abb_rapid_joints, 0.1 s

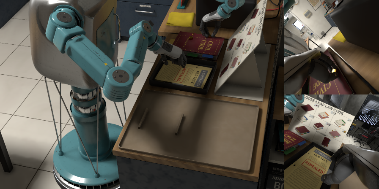R joints 76 31 -82 131 31 -89 104, 436 -21 103, 2 33 -94, 100 -6 0, 37, tips 15 11 124, 15 82 126, 6 43 74. L joints 90 29 -95 48 99 -113 -165, 517 324 46, 0 0 -100, 100 -8 0, 10, tips 16 -35 124, 24 -60 125, 7 -60 125. Torso joints 255. Base. Camera 806 -1446 1143, -27 73 -63, 95 30 -5
T_ROB_R: MoveAbsJ [75.5,30.7,-82.0,130.6,31.0,-88.7,103.5], vmax, fine, tool0;
T_ROB_R: g_MoveTo 36.7;
T_ROB_R: Set_thumb [15.4,11.1,124.4];
T_ROB_R: Set_index [15.4,82.1,125.6];
T_ROB_R: Set_middle [6.4,43.5,74.1];
T_ROB_L: MoveAbsJ [89.8,29.1,-94.6,47.9,99.0,-113.0,-164.8], vmax, fine, tool0;
T_ROB_L: g_MoveTo 10.1;
T_ROB_L: Set_thumb [16.0,-34.8,124.0];
T_ROB_L: Set_index [24.3,-59.6,125.2];
T_ROB_L: Set_middle [6.6,-60.2,124.9];
Set_torso [255.3];
Set_base [0.0,0.0,0.0];

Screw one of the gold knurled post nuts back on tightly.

T_ROB_R: g_MoveTo 36.5;
T_ROB_R: Set_thumb [15.9,11.0,124.4];
T_ROB_R: Set_index [15.5,82.6,125.9];
T_ROB_R: Set_middle [6.3,43.6,73.8];
T_ROB_L: MoveAbsJ [88.1,30.2,-90.1,43.4,103.9,-111.8,-152.4], vmax, fine, tool0;
T_ROB_L: g_MoveTo 8.8;
T_ROB_L: Set_thumb [17.0,-34.8,123.9];
T_ROB_L: Set_index [24.3,-60.6,125.2];
T_ROB_L: Set_middle [5.6,-60.2,124.9];
Set_base [-0.1,0.1,0.0];
